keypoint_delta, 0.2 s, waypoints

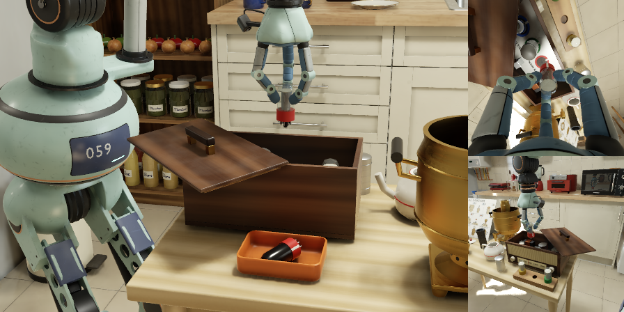R 78 278 1054, 0 100 -1, 95 1 30, 22, tips 0 -16 146, 18 11 146, -16 10 146. Base. Camera 1209, -1 35 94, 100 3 0

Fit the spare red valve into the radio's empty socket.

R504500487513500510486500492t500522487i470483480m530483478 B500500500
